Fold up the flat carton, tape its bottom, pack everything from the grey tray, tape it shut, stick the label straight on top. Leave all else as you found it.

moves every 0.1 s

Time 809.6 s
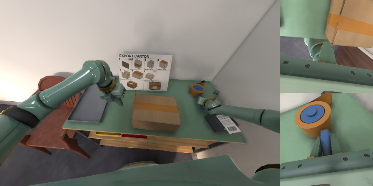C550 R621652364524557578596499472022e621569272 L474605317526597497596474489000e400572283 E493550

R501502499496500500515
R501502499497500500514
hold
R500499500
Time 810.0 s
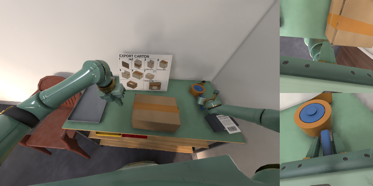C550 R621653364524559577596498472036e621568272 L474605317526597497596474489000e400572283 E493550

R500499500498500501500
R499502500490500503500
R498505500481500506500
R497506500477501508500
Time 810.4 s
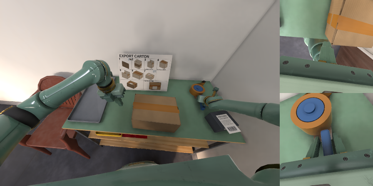C550 R621654364520573565596498472036e621565275 L474605317526597497596474489000e400572283 E493550

R496505499479501508500
R497503499481500507500e487479528
R498502499482500506500
R499499500488500504500
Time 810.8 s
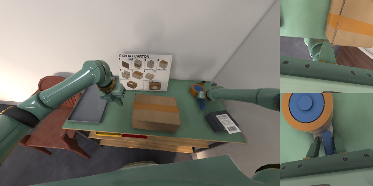C550 R620656364514589544596499472036e616557286 L474605317526597497596474489000e400572283 E493550

R498500499494500502464
hold
R499500500500500500500
hold
hold
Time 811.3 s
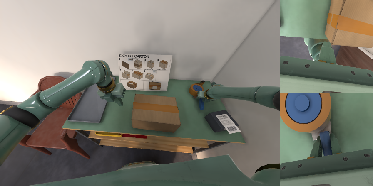C550 R620656364513590542596500472022e615556288 L474605317526597497596474489000e400572283 E493550

hold
R501499500
R509494499500498500500
R521488498500495500500
R535488498501493500500
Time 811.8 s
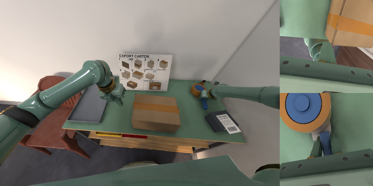C550 R625653363510591541597500477022e617556286 L474605317526597497596474489000e400572283 E493550

R543492497502492500500
R548496497502492499500
R547497497501492499500
R535503498501494499500
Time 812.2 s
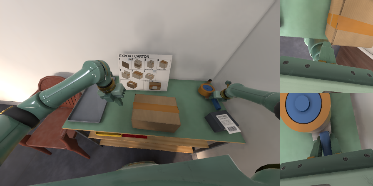C550 R643653362504591542599501489022e617562282 L474605317526597497596474489000e400572283 E493550

R522509498502496499500
R510509498
hold
hold
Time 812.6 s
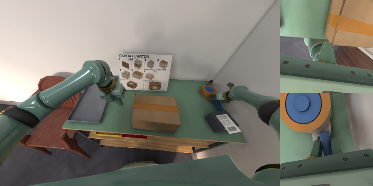C550 R647656362504590544600500491022e612569284 L474605317526597497596474489000e400572283 E493550

R500498500500500500500
hold
hold
R500500500500500500522
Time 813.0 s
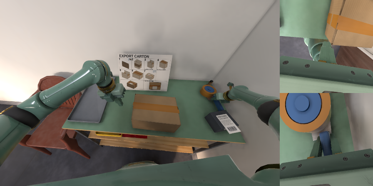C550 R647656362504590544600500491026e612569285 L474605317526597497596474489000e400572283 E493550

hold
hold
hold
R500497500
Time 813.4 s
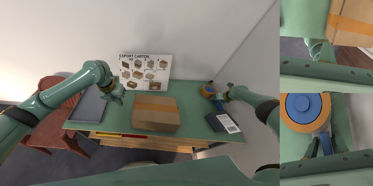C550 R647656362504590543600500491044e611570285 L474605317526597497596474489000e400572283 E493550

R499479502501500501500
R495459504502501503492
R481448508507506510500
R464447516513512518500
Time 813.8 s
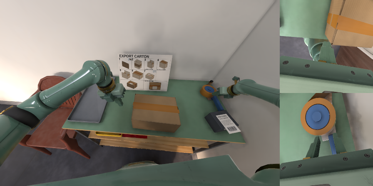C550 R642640365499587549598510486036e621558279 L474605317526597497596474489000e400572283 E493550

R454447522517515524500
R450447524519516527500e515478481
R450448522520517528500
R454452517519517527500
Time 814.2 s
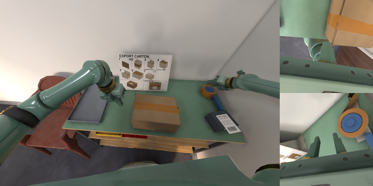C550 R623619374485568572582549471036e628548271 L474605317526597497596474489000e400572283 E493550

R467464506515512521500
R480478496510508514500
R488488489507505510500e505485490
R488490488506504509500e504482494
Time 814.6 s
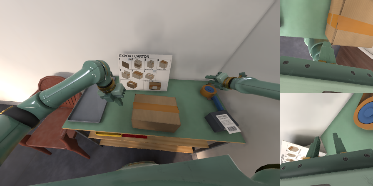C550 R615610373482554582567568470036e631543266 L474605317526597497596474489000e400572283 E493550

R491490487506505509500e504485494
R492491486506505509500
R498495472506506509500
R505500451507507510500
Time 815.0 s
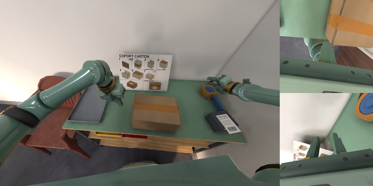C550 R614608364483544588555578471036e633540259 L474605317526597497596474489000e400572282 E493550

R510501436509508511500e511511436 Le500501500
R512501431509507511500e507501439
R513501433508506510500e502488452 Le499500500
R512502435509506511500e499483465
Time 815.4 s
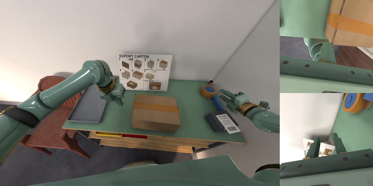C550 R619608336488531594538589476036e636541235 L474605317526597497596474489000e400572283 E493550

R513507434509506511500e499480478
R514510435509506511500e499484493
R516516436509506511500e501491513
R517522438508507511500e502503528
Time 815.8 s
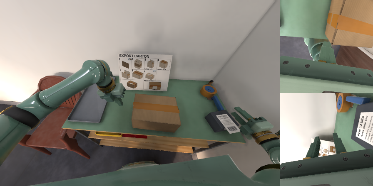C550 R625613309494518598521597484036e636535231 L474605317526597497596474489000e400572283 E493550

R518524440508507511500e502519540
R519527440509506511500e498536545
R517526445508506511500e494547536
R515523451507506510500e492548520
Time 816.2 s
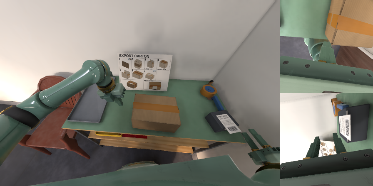C550 R633623285501507600504600493036e635546246 L474604316526597497596474489000e400572283 E493550

R511516465505505507500
R505509481
hold
hold
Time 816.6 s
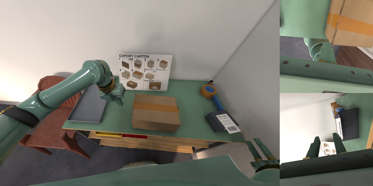C550 R635627278505503600500600497036e633556248 L474605317526597497596474489000e400572283 E493550

R499500501
hold
R499504502
R496520511501499500500e494520502
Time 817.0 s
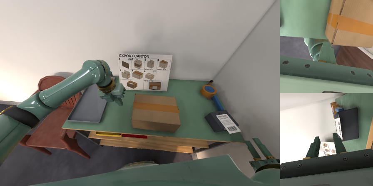C550 R635628279504503600500600497036e633556248 L474605317526597497596474489000e400572283 E493550

R493533520503499500500e489533503
R494532524e489531504
R496521526501500500500e492519507
R499510527e495508510
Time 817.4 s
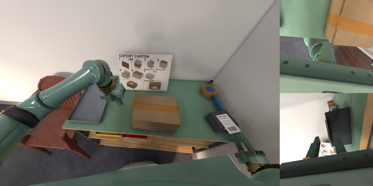C550 R632639290503499600500600501036e629568250 L474605317526597497596474489000e400572283 E493550

R500505525
R501501516
R500500505499500500464
hold
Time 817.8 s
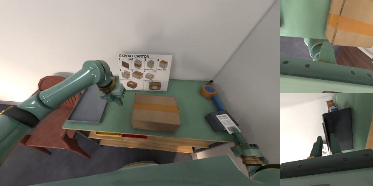C550 R633640295503500600500600500007e628568253 L474605317526597497596474489000e400572283 E493550

hold
hold
R500500500500500499500
hold
R500498500
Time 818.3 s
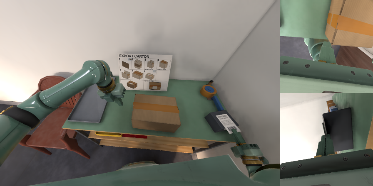C550 R633640295503500600500600500000e628568253 L474605317526597497596474489000e400572283 E493550

R500491500
R500483499
R500479499
R499480499
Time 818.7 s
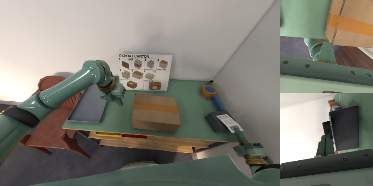C550 R633635295503501600500600499000e631562252 L474605317526597497596474489000e400572283 E493550

R499487500
hold
hold
hold
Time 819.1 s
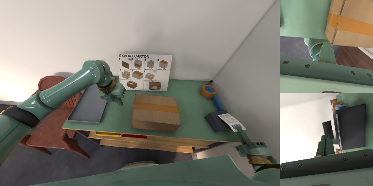C550 R632632295503500600500600500000e632559251 L474605317526597497596474489000e400572283 E493550

hold
hold
R501501500
hold
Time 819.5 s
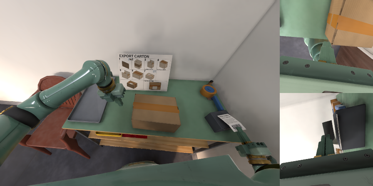C550 R633632295503500600500600500000e632559251 L474605317526597497596474489000e400572283 E493550

hold
hold
B500501498
B501509488
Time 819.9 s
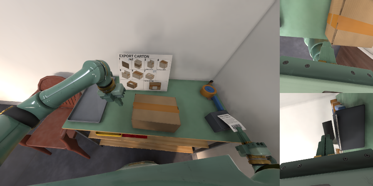C550 R633632295503500600500600500000e632559251 L474605317526597497596474489000e400572283 E493550

B503521471
B505532456
B506534452
B505529459
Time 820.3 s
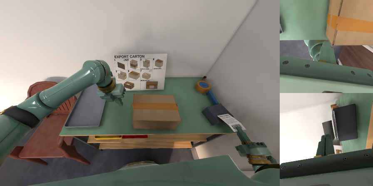C550 R633632295503500600500600500000e633559251 L474605317526597497596474489000e401572283 E493550

B503517477
hold
hold
hold
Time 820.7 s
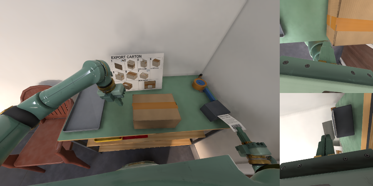C550 R633632295503500600500600500000e632559251 L474605317526597497596474489000e400572283 E493550

hold
hold
hold
R482486505499491499500
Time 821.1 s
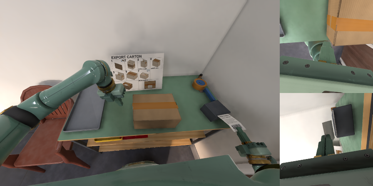C550 R633632295503500600500600500000e632559251 L474605317526597497596474489000e400572283 E493550

R463472510498483498500
R449461512498476497500
R444458512498473497500
R440459513498471497500
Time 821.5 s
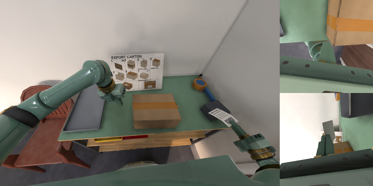C550 R614618300474503597504600497000e636543246 L474605317526597497596474489000e400572283 E493550

R437465513497471497500
R432473513497471497500
R430481513498472497500
R429489512498473497500
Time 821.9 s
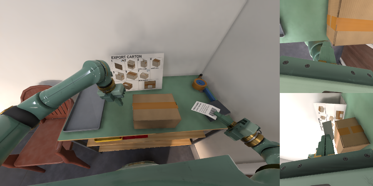C550 R587606306439508579509600497000e636533242 L474605317526597497596474489000e400572283 E493550

R429495512497473497500
R429498512497474497500
R429498511497474497500
R430498511497474497500
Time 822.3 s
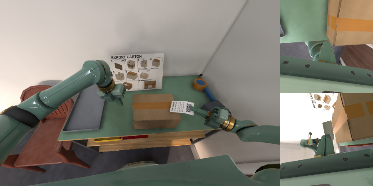C550 R558605311415513551513599497000e635541249 L474605317526597497596474489000e400572283 E493550

R431498511498475497500
R439499510498478497500e486530538
R449499509498482498500e484521540
R470499506499489498500e489511526
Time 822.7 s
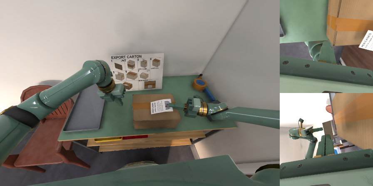C550 R532604315404516522517599500000e630553263 L474605317526597497596474489000e400572283 E493550

R488499501
hold
R501499499500500500500
R500500500
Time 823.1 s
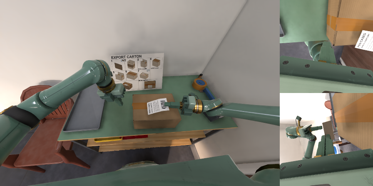C550 R529604316403517518518598500000e629554266 L474605317526597497596474488000e400572283 E493550

R499503500 L502501500
R498514498500500497500 L512503499500498503500
R498526496500500493500 L525505497500496506500
R501530497500500487500 L536508497501495509500
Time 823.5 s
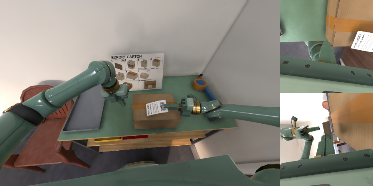C550 R529609315404522517522598500000e628556267 L479606316522598498597478491000e405571286 E493550

R505527499500500483500 L542510496501495510500
R505519500500500482500 L544510496501494511500e550493520
R503514500501500483500 L542509496501494510500
R501511500501500483500 L537508496501495509500
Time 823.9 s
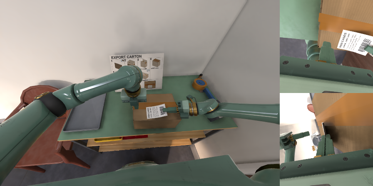C550 R530619315412544517545589501000e627553270 L496610315507600500600493499000e424568294 E493550

R501510500500500485500 L532508497500496507500
R501505500500500490500 L530513498500497504500
L530519499
L524522500e524518492
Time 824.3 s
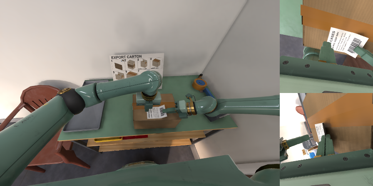C550 R531621315419556518558582502000e626546276 L509616314499600500600501504000e440567296 E493550

L515521500
L507520500
L503518500
L501512500
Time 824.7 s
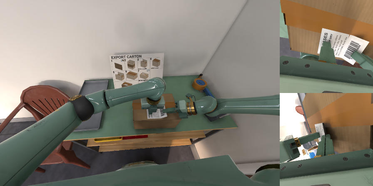C550 R531621315420557518558582502000e626546276 L514624315499600500600501503000e445573293 E493550

hold
hold
R499499499500500501514 L500505500
R501498500500500501509 L500503500
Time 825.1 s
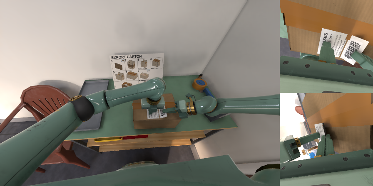C550 R531621315419557518558582501006e626546276 L514624315499600500600501503000e445573293 E493550

R511495500
R522491500 L500503500
R531490500
R533494500
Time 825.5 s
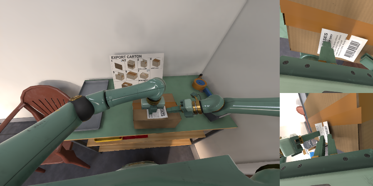C550 R539618315419556518557582501009e629544270 L514624315499600500600501503000e445573293 E493550

R532500501
R527506501
R517513501
R510516501
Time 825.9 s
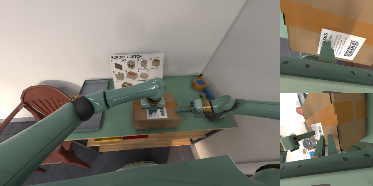C550 R549620315419556518557582501009e632544263 L514624315499600500600501503000e445573293 E493550

R504511501
R502506501
hold
hold
